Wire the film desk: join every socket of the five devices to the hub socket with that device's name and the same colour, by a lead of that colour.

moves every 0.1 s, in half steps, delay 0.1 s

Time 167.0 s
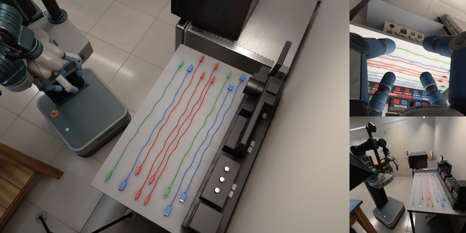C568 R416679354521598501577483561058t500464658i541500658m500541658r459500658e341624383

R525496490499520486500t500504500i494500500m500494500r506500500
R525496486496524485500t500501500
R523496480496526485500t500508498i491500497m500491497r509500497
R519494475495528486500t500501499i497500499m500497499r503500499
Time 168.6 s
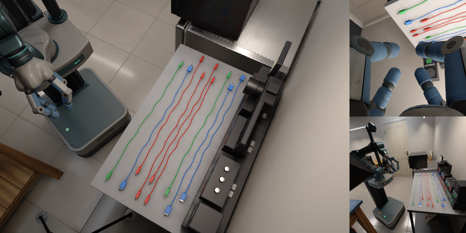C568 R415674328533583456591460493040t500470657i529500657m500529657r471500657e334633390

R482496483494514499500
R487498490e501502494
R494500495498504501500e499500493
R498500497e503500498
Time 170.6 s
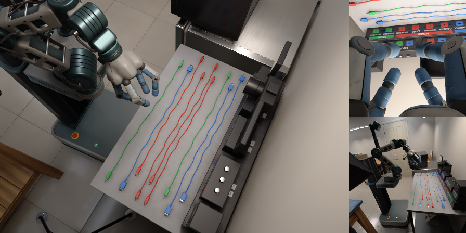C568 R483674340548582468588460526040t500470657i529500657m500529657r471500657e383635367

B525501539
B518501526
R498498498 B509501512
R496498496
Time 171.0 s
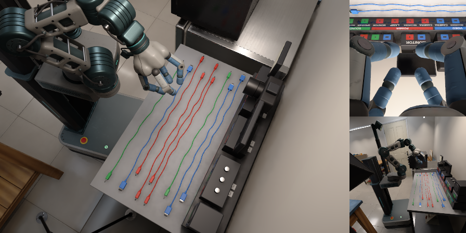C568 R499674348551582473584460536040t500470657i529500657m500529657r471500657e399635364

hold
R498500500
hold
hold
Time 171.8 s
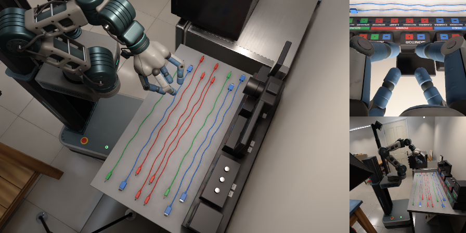C568 R499674348551582474584459537042t500469657i530500657m500530657r470500657e399634364

R521520510500486500500
R532528517500480500500i502500500m500502500r498500500
R541538524500472502500
R549544529502466502500
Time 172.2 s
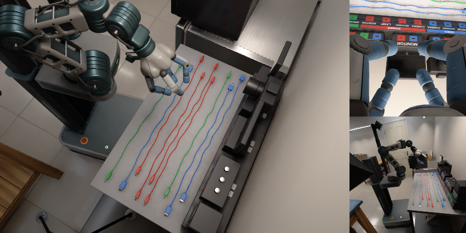C568 R504678351553582479580460545048t500467657i534500657m500534657r466500657e399632363

R554550531502464500500
R554550531502462500500
R554550532502462500500
R556550530502462500500
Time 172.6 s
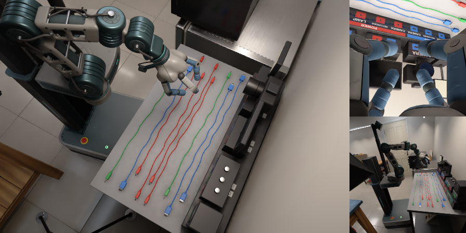C568 R515689358555583494566461564049t500467657i534500657m500534657r466500657e406626365

R556552530500462500500
R558552530500462500500
R558550530500462500500
R556550530500462500500
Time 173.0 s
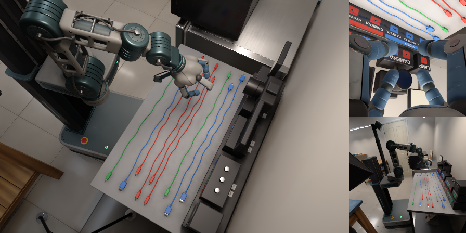C568 R527700365554584509547462580049t500466657i534500657m500534657r466500657e421623364

R556550530500462500500
R556550530500462500500
R556550530500462500500
R556552530500462500500
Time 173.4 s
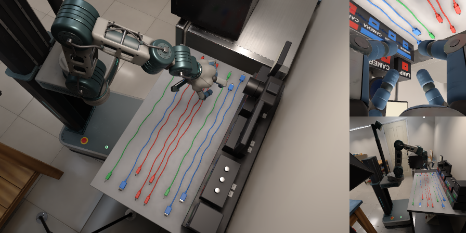C568 R539710371549584523524462589049t500467657i534500657m500534657r466500657e440624362

R556552530500464500500
R556550530500464500500
R554548531500464500500
R551548529500466500500
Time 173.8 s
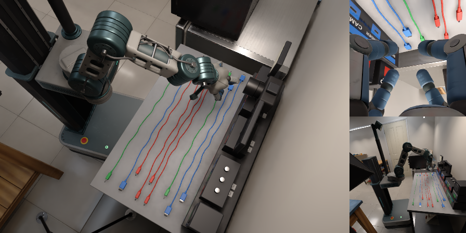C568 R550721378540585535499462593049t500467657i534500657m500534657r466500657e460631359

R545542525500470500500
R536534520500476498500
R524522514500484498500
R515514508500490500500
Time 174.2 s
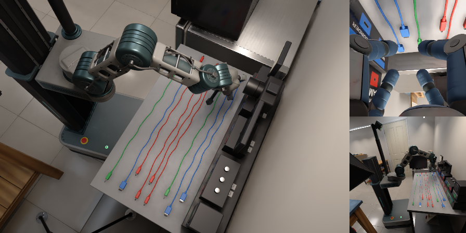C568 R559729384532585542480462590049t500466657i534500657m500534657r466500657e475641358

hold
hold
hold
hold
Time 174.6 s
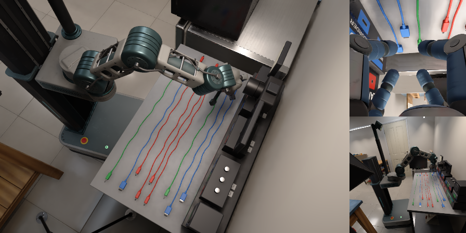C568 R560731384530585543477462590049t500466657i534500657m500534657r466500657e478643358

hold
R502504502502498498500
R504508504506498495500
R509514507511496491500
R511522511517494488500
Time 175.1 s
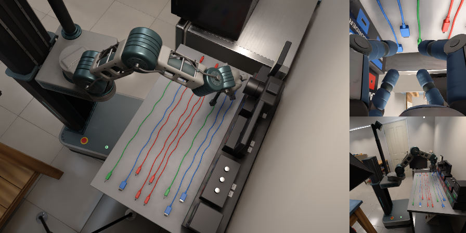C568 R560731385531584545476461589049t500466657i534500657m500534657r466500657e479644357

R516532516523492486500
R520538518526492483500
R520542518528492483500
R518544516526492483500
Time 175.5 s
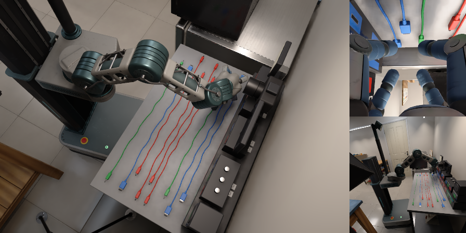C568 R564737388536572559467451581049t500466657i534500657m500534657r466500657e484652352

R513548513521494488500
R507546507513498493500
R502536504
R502526500502500498500
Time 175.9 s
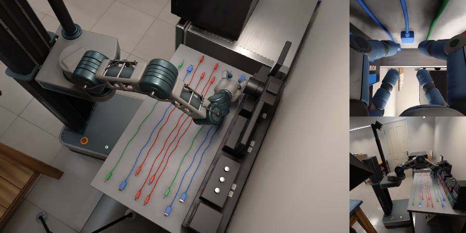C568 R567747391539560570459443571049t500466657i534500657m500534657r466500657e490666347

R502514500
hold
hold
R498506500t500505500i495500500m500494500r506500500
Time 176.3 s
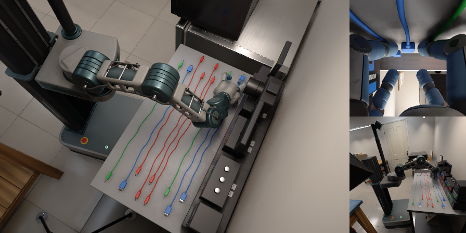C568 R567750391540558571458443571048t500467657i533500657m500534657r466500657e491669347

R496508500t500511500i489500500m500488500r512500500
R496508502t500511500m500488500r512500500
R500506502t500511500i490500501m500488500r512500500
R500506500t500506497i491500496m500491496r509500496
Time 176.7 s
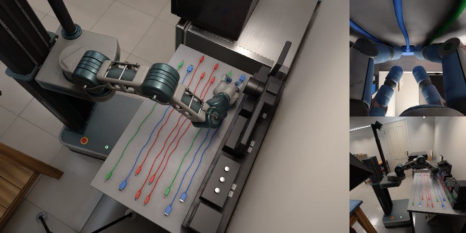C568 R566751392540559571459443571028t500476658i525500657m500523657r477500657e491669347

R500508500t500522489i469500483m500471483r529500483
Rt500535477i452500464m500458466r542500466
R502506500t500538475i449500458m500461466r539500466
R502504500t500537475m500465469r535500469
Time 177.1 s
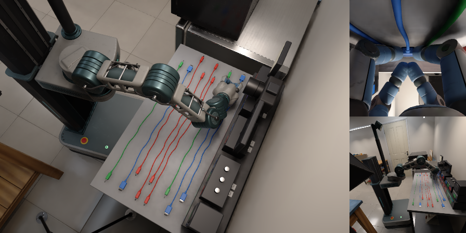C568 R566751392540559571459443571011t500478657i522500657m500508651r492500651e491670347

R502500500
R502490500
R502476502
R500450504
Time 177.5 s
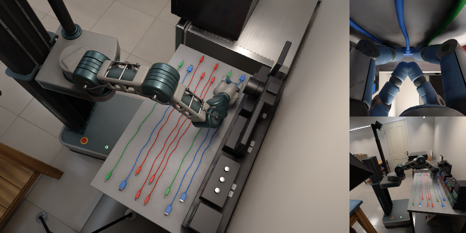C568 R567749392540559570459443571010t500479657i523500657m500508651r492500651e491668347

R501430510
R503416532
R506414558
R506414572500502500500
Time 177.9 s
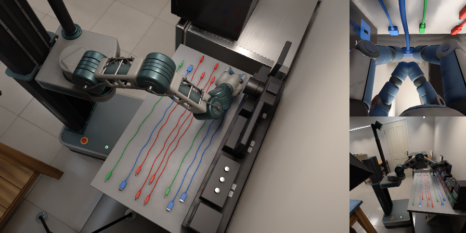C568 R567735396540559570459443571010t500479657i523500657m500508651r492500651e488660350

R503418568500506500500
R493432545500518500500
R480454520500532500500
R471474493500538500500
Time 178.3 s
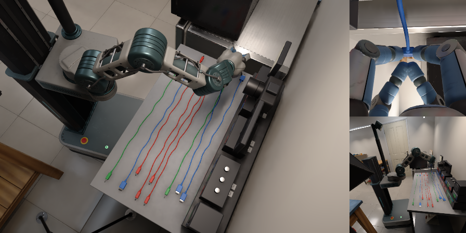C568 R567720408546559566466443575010t500479657i523500657m500508651r492500651e482647359

R468488479498538500500
R469496471498538502500
R469500469498538502500
R468502467500538500500
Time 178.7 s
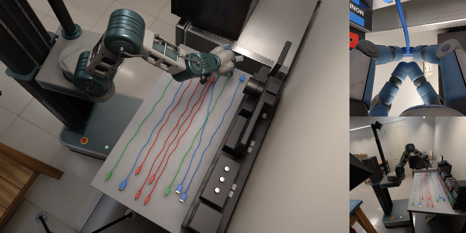C568 R561717403563559550488443581010t500479657i523500657m500508651r492500651e468635364

R469502469500540500500
R469502469498540502500
R469502469498538502500e454480521
R471502469498538502500
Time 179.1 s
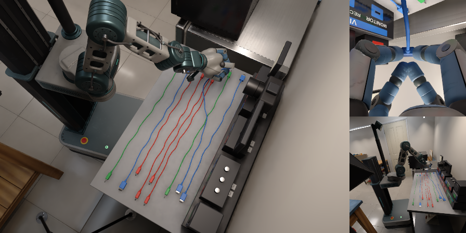C568 R554717396574560530512443582010t500479657i523500657m500508651r492500651e457628368

R470502467500540502500
R473504471500540502500
R475506469498540502500e482494522
R476508466498540500500e492500519
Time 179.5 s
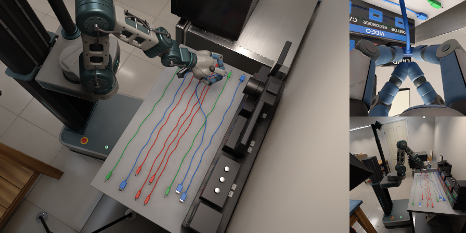C568 R548718387579561506538444574010t500479657i523500657m500508651r492500651e449625374

R478510462500540500500e504504522
R484516463500540502500e515506525
R488520461498540502500e525512529
R495528454498540500500e538520532
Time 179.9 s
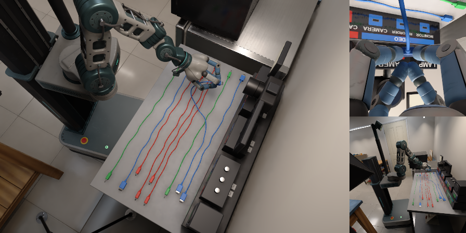C568 R543721378577561483557444560010t500479657i523500657m500508651r492500651e451626378

R505538451500538500500e552524535
R521550450500530502500
R533558454500522502500
R542558461500512500500
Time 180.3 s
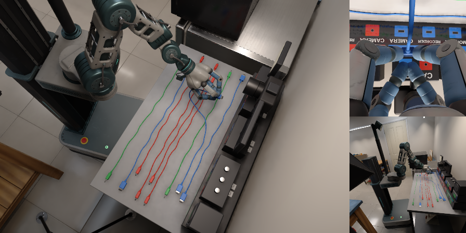C568 R546729369572561468569444547010t500479657i523500657m500508651r492500651e460630383

R541552469500506500500
R532538480
R521522490
R510508497500498500500
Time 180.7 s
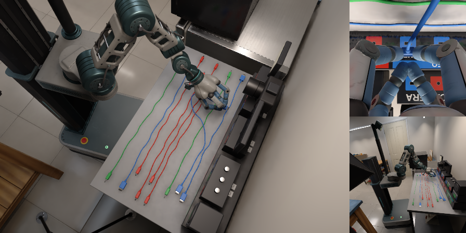C568 R554739363570562464571444543010t500479657i523500657m500508651r492500651e473638385

hold
R500500500
hold
hold
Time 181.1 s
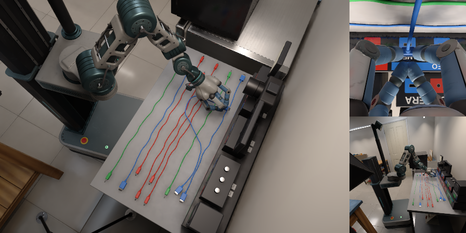C568 R554740362570562465571444544010t500479657i523500657m500508651r492500651e474639385

R504506498
R508512495
R512518495
R512522495
R513522493
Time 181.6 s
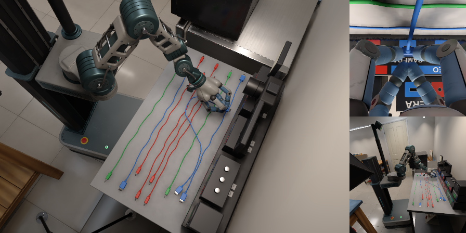C568 R556742362570562465571445544010t500479657i523500657m500508651r492500651e476641384

R513518491
R511510493
R512504495
R510500495
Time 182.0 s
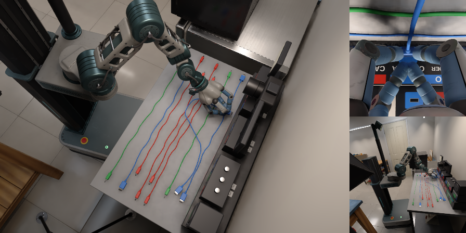C568 R559746360570562465571445544010t500479657i523500657m500508651r492500651e480644384

R510500495
R510500495
R512500495
R515500492500500498500
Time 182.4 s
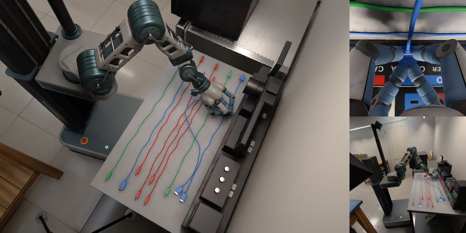C568 R560746359570562465571445544010t500479657i523500657m500508651r492500651e480645383

R519500492
R523500490500500496500
R525500489497500494500
R523500490
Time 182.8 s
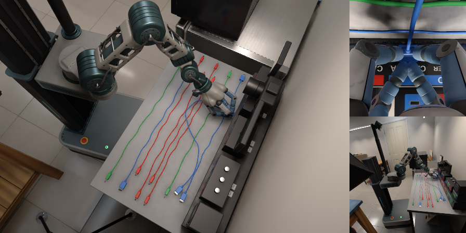C568 R562746358570562465571444544010t500479657i522500657m500508651r492500651e481646382

R527500487497500494500
R527500487
R527500487
hold
hold
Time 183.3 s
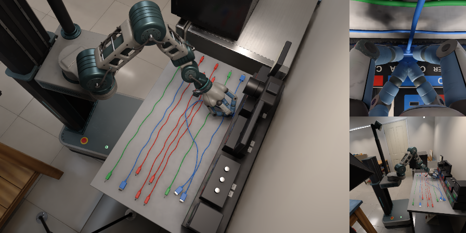C568 R562746358571561464571444544010t500479657i523500657m500508651r492500651e482646383

R514500495t500520490i470500483m500480486r520500486
R500502500t500499500i499500500m500499500r501500500
R498502500497498494500t500498500i502500500m500502500r498500500
R496502502t500497499i504500499m500503499r497500499
R488498505t500491500i509500499m500513501r487500501
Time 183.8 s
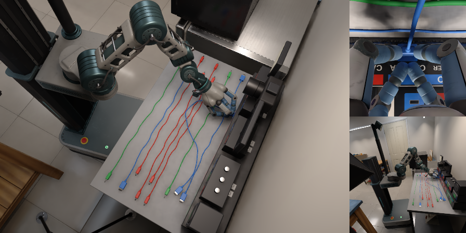C568 R562746358572559464569443545016t500476657i525500658m500511653r489500653e482646383

R477490513t500488500i511500499m500517503r483500503
R460474520t500492501m500517504r483500504
R444464526500502500500t500498500i502500500m500512503r488500503
R431452517502510502500m500507502r493500502
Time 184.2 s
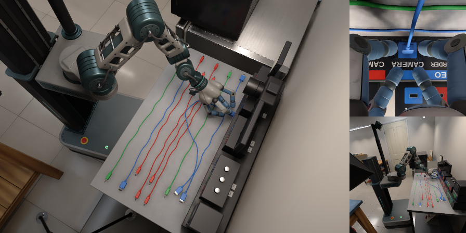C568 R557743361573559464569443545042t500465657i535500657m500526655r474500655e478643385

R426444500502518504500t500501500
R437446471503526506500i499500501m500502501r498500501
R452454445505534508500
R466464429507538509500
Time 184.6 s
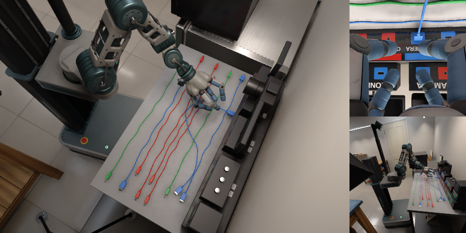C568 R543732361567561458574444536048t500466657i535500657m500533657r467500657e466633386

R472470425507538509500
R474474422507538507500
R474478422507538507500
R474482424507536507500
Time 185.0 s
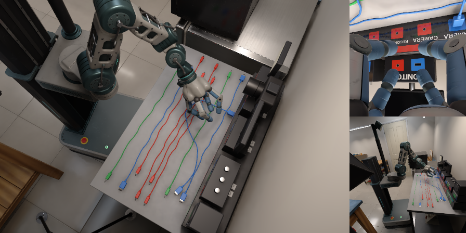C568 R536726345550567445584447512048t500466657i534500658m500533657r467500657e460629379

R474486424507536505500
R474490424509536505500
R474494424509536505500
R472498425508536503500
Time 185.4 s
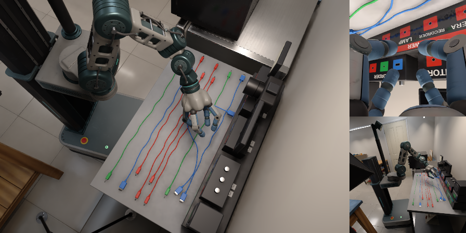C568 R530723329531572438586451486048t500466657i534500658m500533657r467500657e460629374

R474502424508536503500e515514466
R474506424508536503500
R472508423510536501500
R472512425510536501500
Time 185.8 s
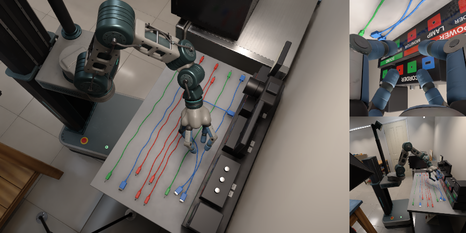C568 R523723313513577438580455461048t500466657i534500658m500533657r467500657e463632367

R472514425510536501500
R472518425508536499500
R472520429508534499500
R475520438508530499500
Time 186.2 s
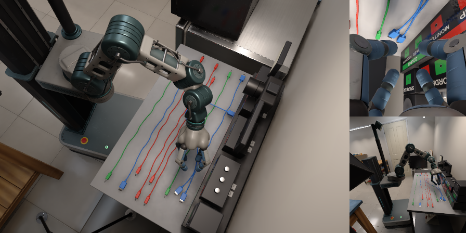C568 R517727297496582443567459438048t500466657i534500658m500533657r467500657e468636358

R480516448506524497500
R486512463504516498500
R492506479502510500500
R499502492
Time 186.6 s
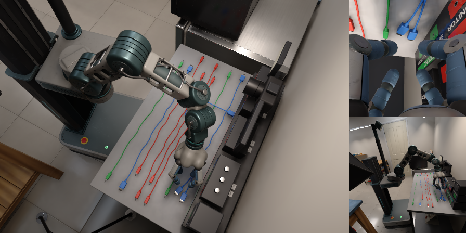C568 R512730286487585448554462424048t500466657i534500658m500533657r467500657e471640351

R500502498500502500500
hold
hold
hold
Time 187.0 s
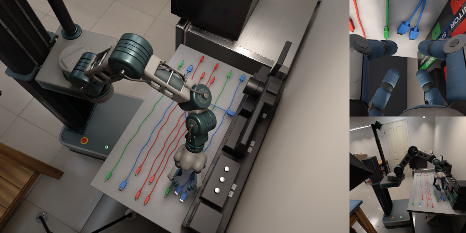C568 R512731285486585449552463423048t500466657i534500658m500533657r467500657e472641350

R500506500498500500500t500511500i487500500m500488500r512500500
R500514498494502503500
R500528496488506503500t500512500i487500500m500488500r512500500
R501540494483508506500t500504498i492500497m500493497r507500497
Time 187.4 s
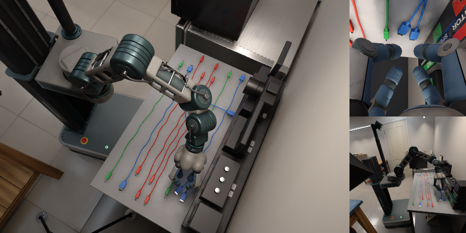C568 R512733284484583447551461424029t500476657i524500658m500524658r476500658e473642350

R499550492481510506500t500515492i476500487m500477487r523500487
R501554494481510506500t500505498i492500496m500493497r507500497
R499550494485508506500t500514494i479500488m500480489r520500489
R502544496490504503500t500515492i477500484m500477485r523500485
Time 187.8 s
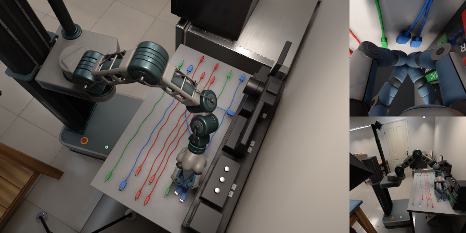C568 R512743282477575438548453426007t500486653i511500653m500512653r489500652e483651352

R502536496494502501500t500495504i508500505m500507505r492500505
R502530498496502500500t500493504i507500504m500507504r492500504
R502524500t500494504i509500505m500507504r491500505
R500520500t500502499i497500499m500497498r503500499
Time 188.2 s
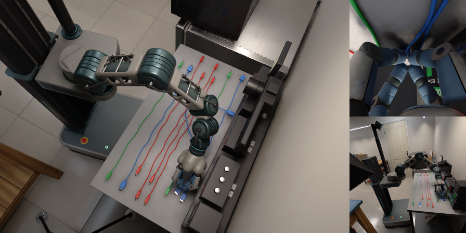C568 R512750282474572435547451427013t500484656i514500655m500516656r485500655e488658352

Rt500499500i503500501m500502501r497500501
R500502500t500506497i490500495m500490496r509500496
Rt500497502i504500502m500503502r497500502
hold
